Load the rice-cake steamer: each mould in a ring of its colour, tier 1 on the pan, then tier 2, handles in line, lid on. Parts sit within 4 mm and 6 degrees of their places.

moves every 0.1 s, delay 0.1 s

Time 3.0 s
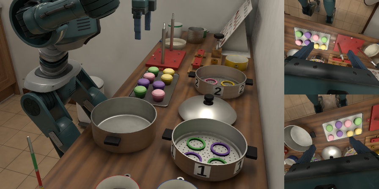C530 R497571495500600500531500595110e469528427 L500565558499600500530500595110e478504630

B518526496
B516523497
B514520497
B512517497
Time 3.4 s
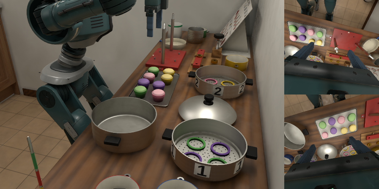C530 R507571503500600500532500595110e479528435 L512565566499600500531500595110e490504638

B510514497
B507511498
B505508499
hold
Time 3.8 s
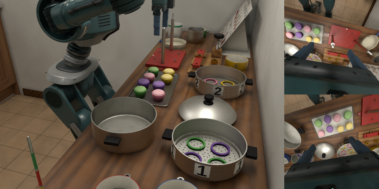C530 R513571506500600500532500595110e484528439 L518565569499600500532500595110e497504642

hold
hold
hold
hold
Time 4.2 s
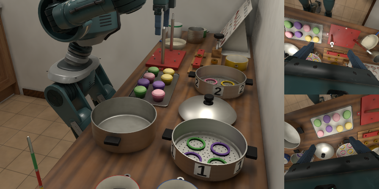C530 R514571507500600500532500595110e485528439 L518565570499600500532500595110e498504642

R500504498500501499460 L501500501
R499509496499503498460 L500500502
R499517492499505497460 L501500503
R500524488499507496466 L502500505
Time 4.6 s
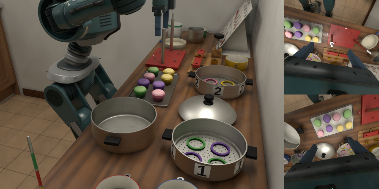C530 R514573506502600499535500594091e484529438 L519565570499600500532500595110e498505643

R499534483498510494500 L503500507
R498543479496512493500 L503500509
R497552475495515492500 L503500511
R497557472494517491500 L504500513
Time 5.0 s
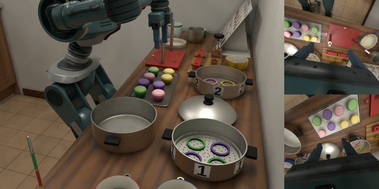C530 R513589498510599494549500587062e481536431 L520565574499600500532500595110e497508646

R497556472494516491500e494522488 L505500514
R497551474494514492500e496519492 L505500516
R497542479495512494500 L505500515
R498534483496510495500 L505500514
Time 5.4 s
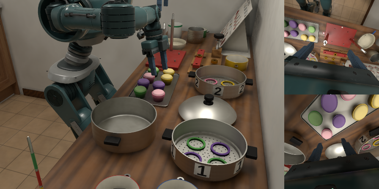C530 R512612487519596482568500574062e479545427 L522565580499600500532500595110e496514651

R499524488497507496500 L504500512
R499516492497505498500 L503500510
R500508495498503499500 L503500508
R500503498 L503500506
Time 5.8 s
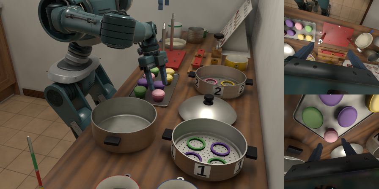C530 R511621483521595476575500567062e479549427 L524565585499600500532500595110e495518654

L501500504
L500500503
hold
hold
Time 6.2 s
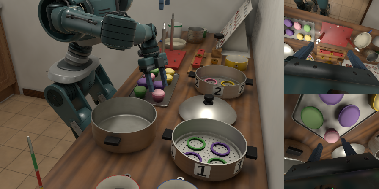C530 R511621482522595476575500566062e479549427 L524565587499600500532500595110e495519655

hold
R501504502
R501509504
R500516503
R500521501
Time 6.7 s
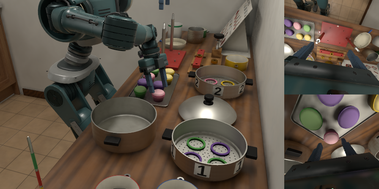C530 R511624483522595476575500566062e481552428 L524565587499600500532500595110e495519655

R500519500
R500513500
R500506500
hold
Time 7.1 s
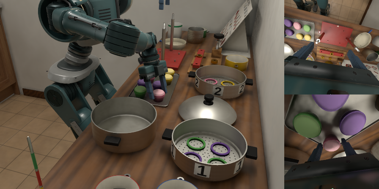C530 R511631483522595476575500566062e481555429 L524565587499600500532500595110e495519655

hold
R500500500500499500488
hold
hold
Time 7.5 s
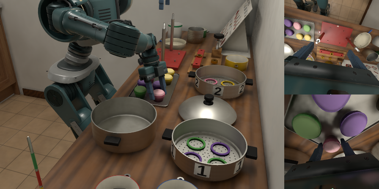C530 R511631483522595476574500567053e481555429 L524565587499600501532500595110e495519655

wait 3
R500497500
R501494500
R503489501
R509485502500498500500
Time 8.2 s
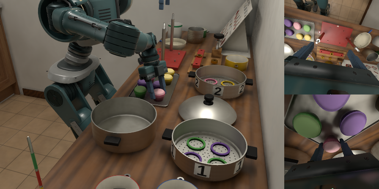C530 R512629483522595476574500567052e481554428 L524565587499600501532500595110e495519655

R524478506500494500500
R541474509500491500500
R554474513500488500500 L501500500
R561477515500486500500
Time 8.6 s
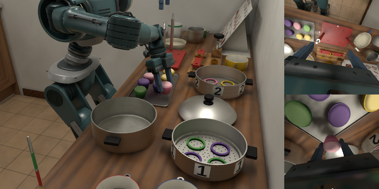C530 R521621485524595477569500572052e483549431 L524565587499600501532500595110e495519655

R565481515500484500500
R565486515500484500500
R565492515500485499500
R564497516500485499500
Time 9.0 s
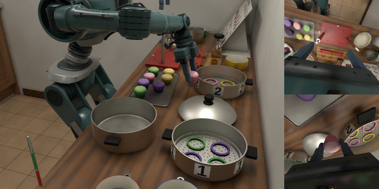C530 R548613491527595483552500585052e491547441 L524565587499600501532500595110e495519655

R563500515500484500500
R561501514500485499500
R550501512500488499500
R536501509500491499500
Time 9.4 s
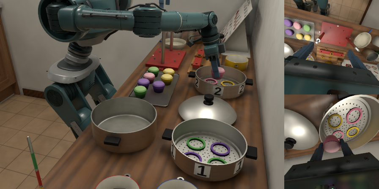C530 R577612498531595490530500595052e501552462 L524565587499600501532500595110e495519655

R521501505500495499500
hold
hold
R500500499
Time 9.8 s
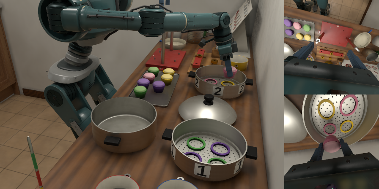C530 R585612499532595493524500597052e503553467 L524565587499600501532500595110e495519655

hold
hold
R500507500
R500516500500499500500
